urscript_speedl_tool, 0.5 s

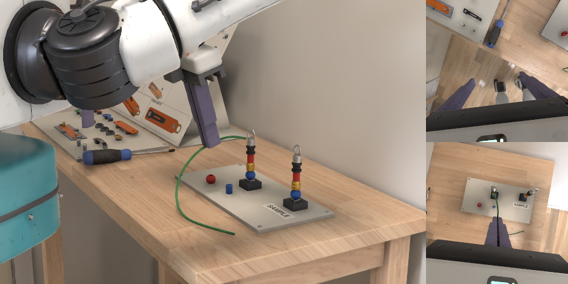R -4 327 1141, 23 96 18, 52 3 -85, 2. L -287 321 1266, 0 100 0, 89 0 -45, 128. Base. Camera 448, 0 28 96, 100 0 0

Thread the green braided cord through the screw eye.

speedl(in_tool([0.007, 0.002, -0.007, 0.01, 0.00, 0.00]), a=5) # right
rq_move(255) # right
speedl(in_tool([0.000, 0.000, 0.000, 0.00, 0.00, 0.00]), a=5) # left
rq_move(0) # left
set_base([0.000, 0.000, 0.000])
